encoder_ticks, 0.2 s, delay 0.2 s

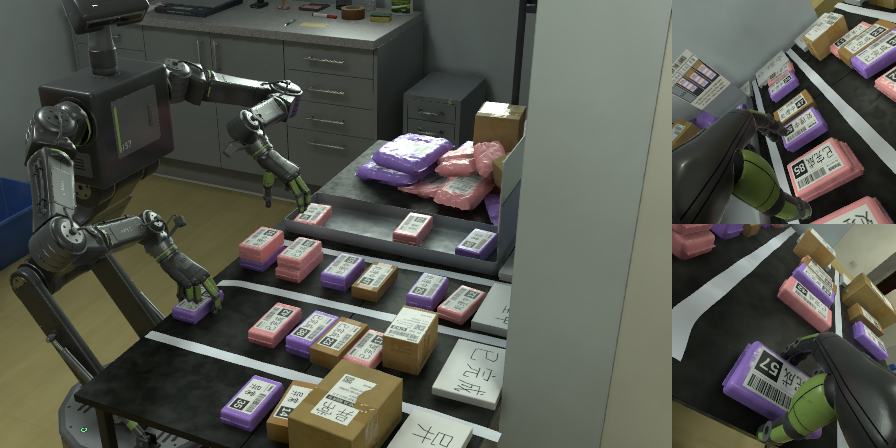R joints 57 45 -111 129 1 -81 104, 341 -137 16, 7 0 -100, 100 1 7, 84, tips 15 -3 124, 24 96 126, 6 96 125, -10 40 66, -21 39 60. L joints 68 46 -80 131 33 -90 83, 432 132 181, 8 0 -100, -100 -2 -8, 85, tips 14 3 124, 24 -96 126, 7 -97 125, -10 -40 66, -22 -39 60. Torso joints 414. Base. Camera 1416 -1481 1073, -41 79 -45, 89 45 -2
2697,2563,788,3518,2058,1121,3229,84,15,-3,124,24,96,126,6,96,125,-10,40,66,-21,39,60,2821,2571,1135,3544,2424,1021,2987,85,14,3,124,24,-96,126,7,-97,125,-10,-40,66,-22,-39,60,414,0,0,2048

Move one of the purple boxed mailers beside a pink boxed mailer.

2696,2563,788,3517,2055,1122,3230,74,15,2,124,24,92,126,6,90,125,-10,40,66,-21,39,60,2821,2571,1135,3543,2424,1021,2987,85,15,4,124,24,-97,126,7,-97,125,-10,-40,66,-21,-39,60,414,0,0,2048
